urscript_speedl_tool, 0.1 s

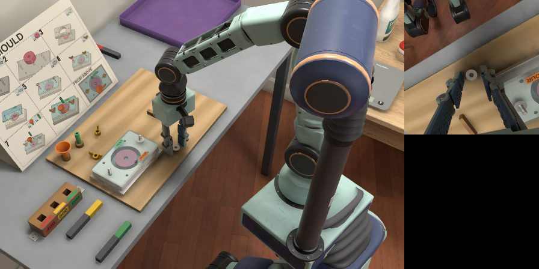R -61 1085 922, 0 100 0, -73 0 -69, 35. Base. Camera 1124, 1 75 66, 100 -1 0

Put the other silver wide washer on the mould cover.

speedl(in_tool([0.000, 0.000, 0.000, 0.00, 0.00, 0.00]), a=5)
rq_move(239)
set_base([0.000, 0.000, 0.00])
